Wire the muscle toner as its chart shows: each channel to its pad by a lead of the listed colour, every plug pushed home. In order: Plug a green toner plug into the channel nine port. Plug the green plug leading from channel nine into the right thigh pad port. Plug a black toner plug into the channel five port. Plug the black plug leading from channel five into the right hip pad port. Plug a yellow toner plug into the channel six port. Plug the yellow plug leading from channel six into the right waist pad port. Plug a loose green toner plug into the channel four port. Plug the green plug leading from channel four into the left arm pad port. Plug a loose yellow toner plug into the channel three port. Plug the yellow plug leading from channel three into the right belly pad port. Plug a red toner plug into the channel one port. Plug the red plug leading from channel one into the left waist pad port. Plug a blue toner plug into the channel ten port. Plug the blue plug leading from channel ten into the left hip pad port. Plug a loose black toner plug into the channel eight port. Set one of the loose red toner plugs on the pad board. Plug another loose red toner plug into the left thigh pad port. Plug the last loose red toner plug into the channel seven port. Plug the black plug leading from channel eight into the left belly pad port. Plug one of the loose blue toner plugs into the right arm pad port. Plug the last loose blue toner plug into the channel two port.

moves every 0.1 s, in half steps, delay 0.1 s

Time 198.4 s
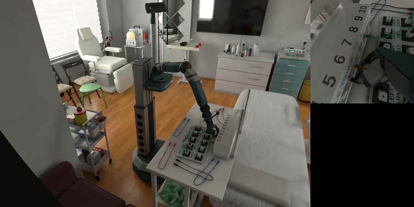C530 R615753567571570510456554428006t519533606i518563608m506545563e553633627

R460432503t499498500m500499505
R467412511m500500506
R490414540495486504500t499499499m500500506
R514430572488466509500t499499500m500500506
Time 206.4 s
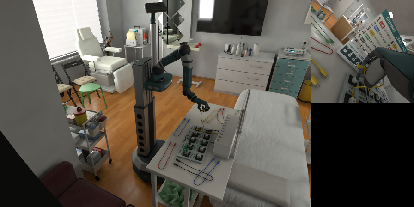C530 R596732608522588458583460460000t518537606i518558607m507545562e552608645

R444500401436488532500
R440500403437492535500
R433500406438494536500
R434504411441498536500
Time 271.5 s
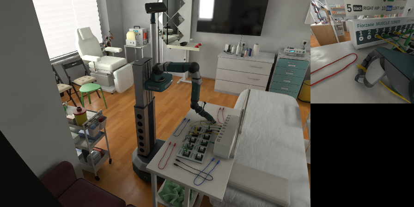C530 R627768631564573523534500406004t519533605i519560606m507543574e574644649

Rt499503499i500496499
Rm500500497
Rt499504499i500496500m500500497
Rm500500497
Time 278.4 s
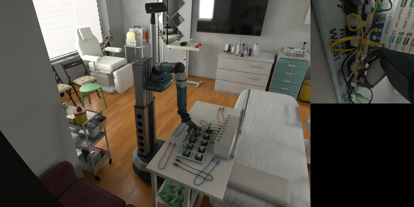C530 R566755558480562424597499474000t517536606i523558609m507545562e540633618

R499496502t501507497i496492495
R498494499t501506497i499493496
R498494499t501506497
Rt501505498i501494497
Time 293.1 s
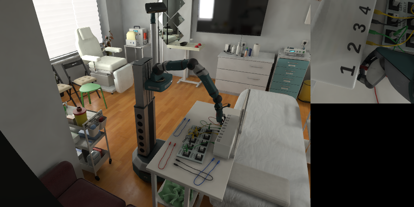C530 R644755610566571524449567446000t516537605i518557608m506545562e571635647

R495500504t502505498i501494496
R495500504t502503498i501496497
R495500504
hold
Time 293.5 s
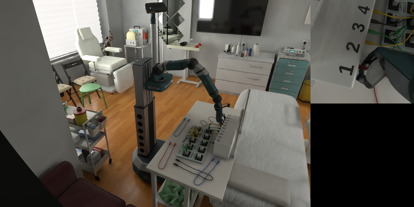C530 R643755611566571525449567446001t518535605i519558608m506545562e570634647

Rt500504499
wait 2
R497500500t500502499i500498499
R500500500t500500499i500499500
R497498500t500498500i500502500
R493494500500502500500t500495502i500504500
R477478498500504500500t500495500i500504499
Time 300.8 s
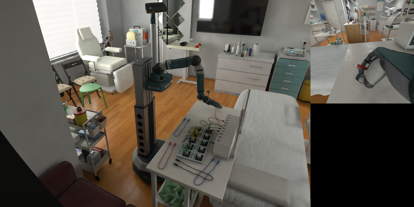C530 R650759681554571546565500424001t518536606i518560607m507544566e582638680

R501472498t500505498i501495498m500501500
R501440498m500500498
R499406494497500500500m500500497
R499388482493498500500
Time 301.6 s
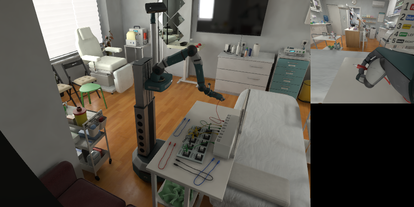C530 R648732662551581528569481430000t518537605i518559607m507545563e571614672

R475496362440490508500t501510495i502490495
R466500361440490510500t501511494i502489494
R457498364441492513500
R450498366441492516500t501512494
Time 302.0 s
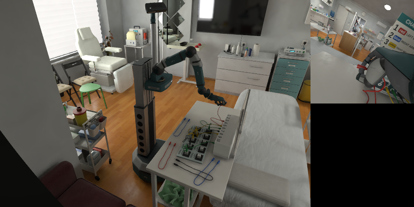C530 R641732632544590493576459449000t518537605i518558607m507545563e567614659

R443498368440492520500
R439500370441494523500
R431500375442494524500
R424500377443496527500
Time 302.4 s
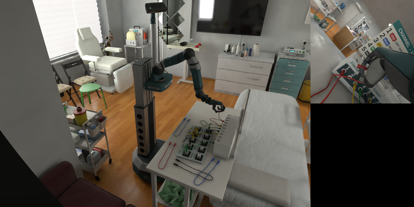C530 R628731604531585457585455472000t518537605i518558607m507545563e561616648

R418498382443496530500
R414498387445498534500
R408500390445500537500
R406504398448500536500
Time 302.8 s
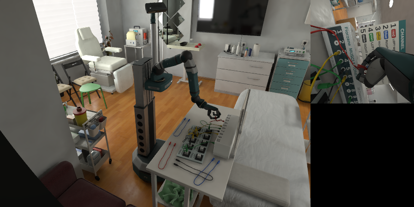C530 R609731579513566426595470490000t518537605i518558607m507545563e554618637

R419526421459502532500
R440550443471502523500
R467566471485502514500
R488568489t502510495i502490495
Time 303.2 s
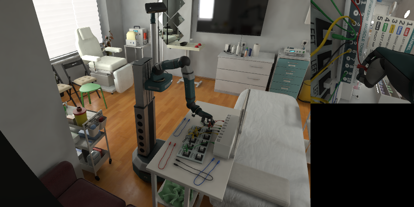C530 R596739566503549413599485495000t517537605i518558607m507545563e552628628

R497558498t502509496i502491496
R497544500t501505498i501495498
R499524502t501504498
hold
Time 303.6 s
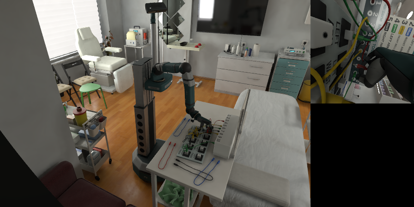C530 R596749566502549413599486494001t518536606i519559608m507545563e553637626

hold
hold
R499504502
R497508500
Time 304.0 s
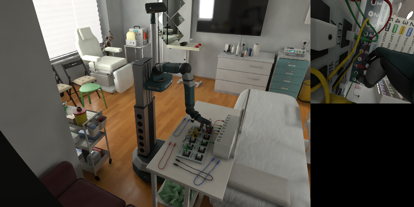C530 R596749566502549413599486494001t518536606i518558608m507545563e553637626

R497508500
R499506502
R500506500
R500506500
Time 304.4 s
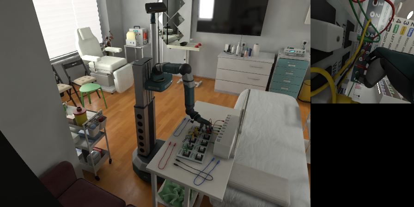C530 R595751566502549413599486494001t518536606i518558608m507545563e554639625

R500506500
R500506500498500499500
R502506501497498500500
R502508501496498505500
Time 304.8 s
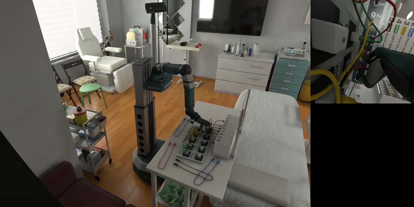C530 R596752566503548412599485495001t518536606i518558608m507545563e554640625

R502508501t500507497i501494497
Rt501508496i502492496
R499504502500500500500t501509496
Rt502510495i502490494
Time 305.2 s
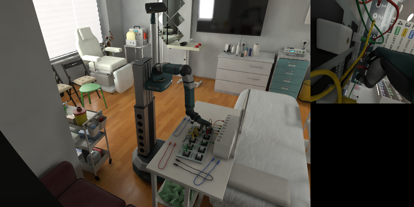C530 R596752566503547412599487496000t517537605i519559608m507545563e554641625

Rt502511495i501489494
Rt502514492i501486492
R499512502t503517490i503483490
R496520502t503518489i502483489
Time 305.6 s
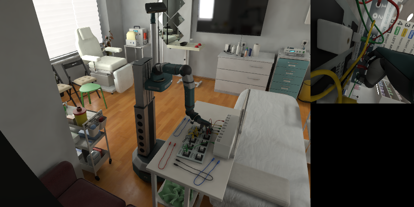C530 R596752566503547412599487496000t517538605i521558607m507545563e554642625

R493524502
R493524502
R495524504
hold
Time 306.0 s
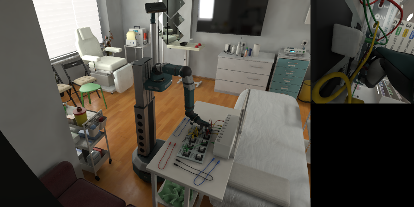C530 R595755566503547412599486496000t514538604i519558607m507545563e554644624

hold
R499504502t505515491i503484491
R502498501500500500500t505511494i502488494
R502494501t504509496i501490496
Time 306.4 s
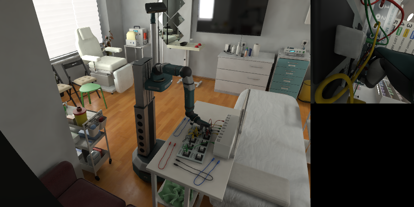C530 R596755566503547412599486496000t515538605i518558607m507545563e554644625

R500494500t504507497i502492497
R500492500500500500500t503505498i501494497
R500492500i501494497
hold
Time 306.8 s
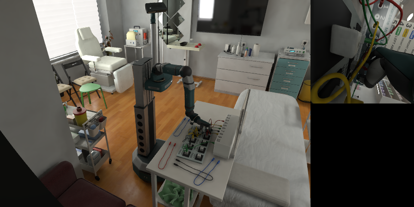C530 R596754566503547412599486496000t517536606i518558608m507545563e554643625

Rt501505498i501495498
hold
Ri501496498
Rt501505498
hold
Rt500504498
Rt500502498i500498498m500499503
Rt500497499i500503499m500498507
R500498503t500494501i499505499m499500508
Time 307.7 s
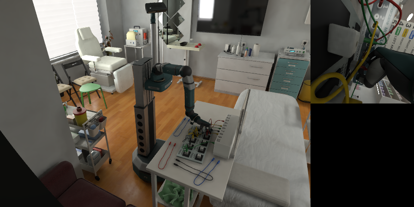C530 R596754566503547412599486496001t518535606i518559608m507545565e554643625

R500496507t499495500i499505500m500499508
R499484522500498500500m500500505
R498468536500496500500t500499500m500500502
R499442539500496500500m500500501
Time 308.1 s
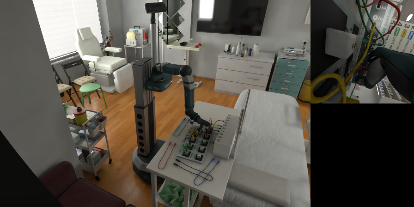C530 R596751569504547412599486497008t517530606i518564608m506543574e555639626

R499416534500496500500
R499396522
R497388510
R494390508503500502500
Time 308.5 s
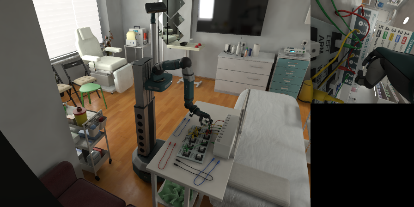C530 R596733576506547412599486500009t518530607i518564608m506543574e551619633

R485398514505500506500
R462422539513500512500
R440446560523500519500
R439464562523500522500
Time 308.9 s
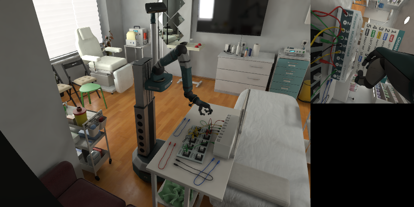C530 R590714582503554416600493499009t518530607i518564608m506543574e540597645

R446472552520500520500t499494500i499506500
R460482538515502513500t497483504i497517504
R471488526511502508500t496481509i498516508
R485494514506500505500t497488507i499512507
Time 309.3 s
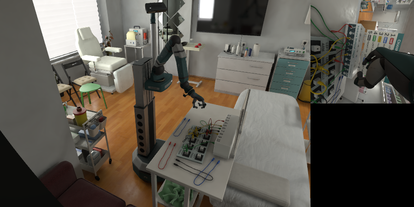C530 R580709593496564423600505499025t516519609i516576611m506543574e532588655

R495496504503500502500i500506504
Rt500498501i500502501
hold
Rt501499500
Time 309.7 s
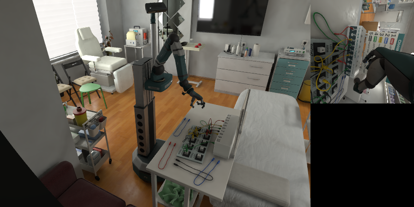C530 R578708594495566425600506498038t514510615i515584616m506543574e531587655

Rt501499500
B500500499
B500500494
B500500487
B500500480
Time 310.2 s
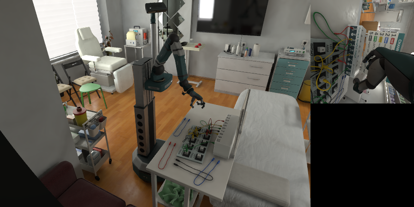C530 R577708593494566425600506497039t515509615i515584616m506543574e530587655

B500500474
R498500499 B500500468
B500500462
R498500499500500500500 B500500456
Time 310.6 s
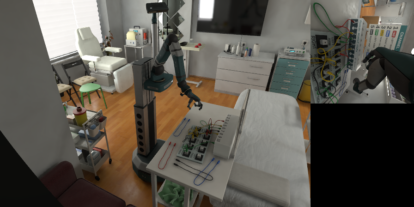C530 R568708586488566426599506489039t515509615i515584616m506543574e526587651

B500500450
B500500445
B500500440
B500500435
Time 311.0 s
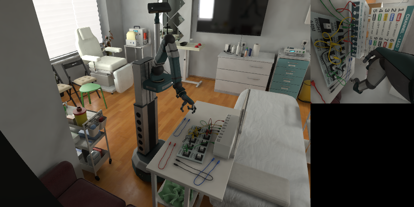C530 R551708575476566428596506474039t515509615i515584616m506543574e518587645

R498500499 B500500431
B500500427
B500500423
B500500421
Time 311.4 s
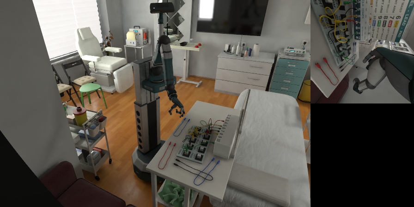C530 R524708564462566435589507454039t515509615i515584616m506543574e507587639

B500500418
B500500417
B500500415
B500500414
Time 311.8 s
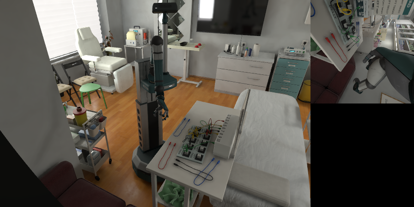C530 R495708559449566445577507436039t515509615i515584616m506543574e496587636

B500500413
R498500500 B500500413
B500500415
B500500416
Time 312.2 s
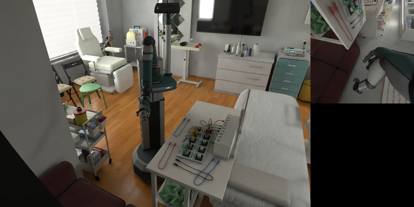C530 R456708562435566462556507417039t515509615i515584616m506543574e477587636

R500500500 B500500416
B500500418
B500500421
B500500425
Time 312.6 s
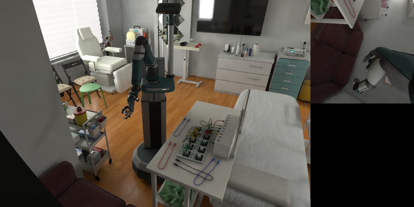C530 R425708573428566479534507406039t515509615i515584616m506543574e464587640

B500500428
B500500433
B500500437
B500500442
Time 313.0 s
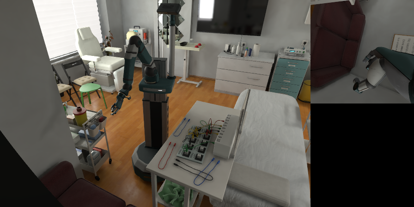C530 R401708589425566494513506401039t515509615i515584616m506543574e453587646

R500500500 B500500447
B500500453
B500500458
B500500464
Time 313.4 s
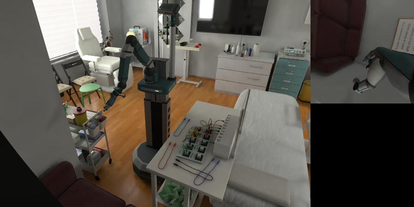C530 R385708603425566506498506400039t515509615i515584616m506543574e446587651

R500500500 B500500470
B500500477
R503500499 B500500483
B500500490
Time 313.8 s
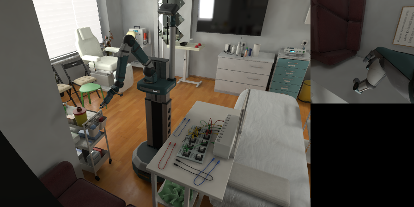C530 R378708612425566512490506401039t515509615i515584616m506543574e443587654

B501500496
B507500499
B517500500
R498502496 B528500500
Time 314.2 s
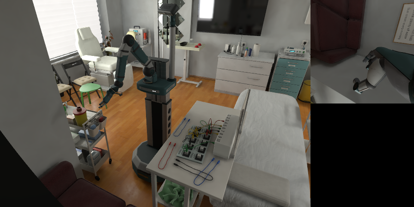C530 R377708612426566513488506401039t515509615i515584616m506543574e441587652

B539500500
B548500500
B556500500
B562500499
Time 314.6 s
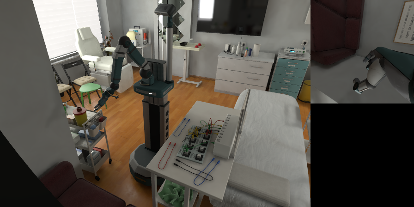C530 R368708597426566513488506401039t515509615i515584616m506543574e432587635

B566500499
B567500499
B567500499
B564500499
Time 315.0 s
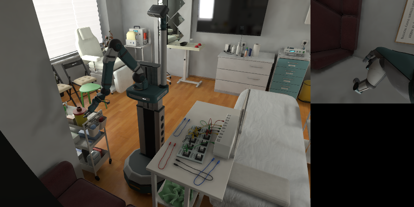C530 R354708572426566513488506401039t515509615i515584616m506543574e417587610

B560500499
B554500499
B546500499
B536500499
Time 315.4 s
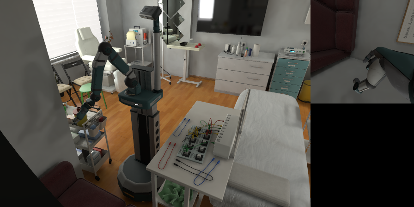C530 R341708551426566513488507401039t515509615i515584616m506543574e406587590

B524500500
B513500500
B504500502
B500500506
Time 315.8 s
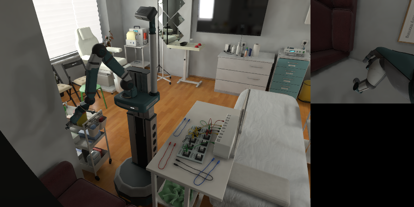C530 R336708543426566513488507401039t515509615i515584616m506543574e402587584

B499500513
B500500521
R501500498 B500500528
B500500534
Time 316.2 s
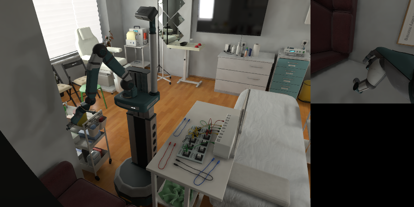C530 R340708538425566510492506400039t515509615i515584616m506543574e405587581

B500500540
B500500546
R501500498 B500500552
B500500557
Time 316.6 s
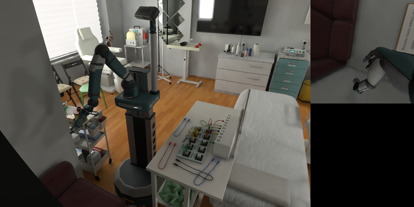C530 R352708526425566501505506400039t515509615i515584616m506543574e411587576

B500500562
B500500567
R501500499 B500500571
B500500576
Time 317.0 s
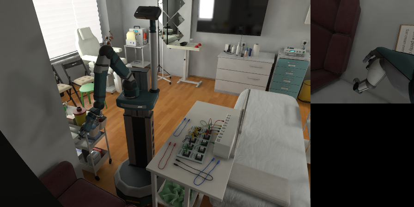C530 R372708510426566486524506403039t515509615i515584616m506543574e421587570

B500500578
B500500580
B500500583
B500500585
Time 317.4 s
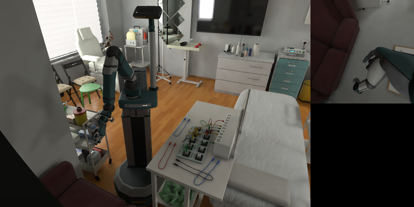C530 R401708495431566469546506411039t515509615i515584616m506543574e434587566

B500500586
B500500587
B500500586
B500500585
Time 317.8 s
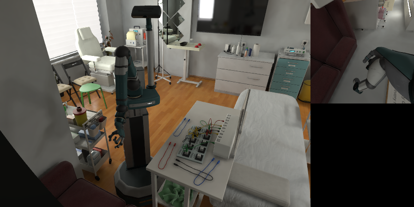C530 R435708488441566453567506426039t515509615i515584616m506543574e450587565

B500500583
B500500582
B500500580
B500500577
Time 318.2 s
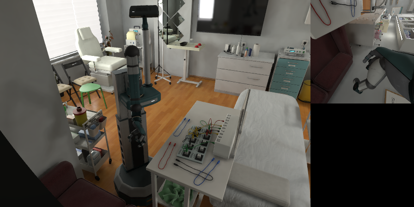C530 R469708490455566440583506445039t515509615i515584616m506543574e464587567

B500500573
B500500569
B500500564
B500500560
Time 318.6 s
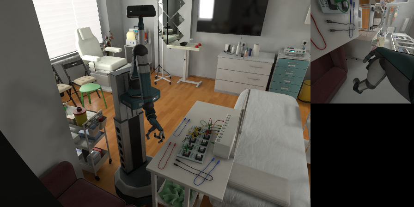C530 R497708498469566431593506464039t515509615i515584616m506543574e475587572

B500500554
R500500500 B500500549
B500500543
B500500536
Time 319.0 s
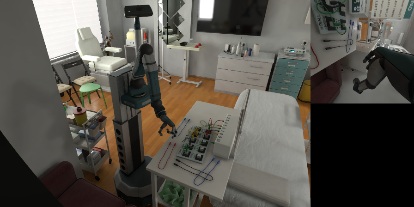C530 R516708507480566427598506479039t515509615i515584616m506543574e483587577

B500500530
R500500500 B500500523
R498500499 B500500516
B500500509
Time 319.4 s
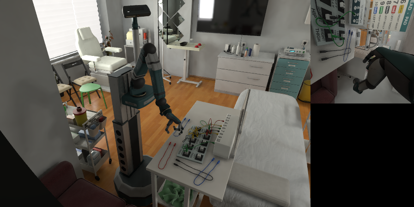C530 R526708513486566426599506487039t515509615i515584616m506543574e486587580

hold
hold
hold
R519506491511508490500t501507493i501491491
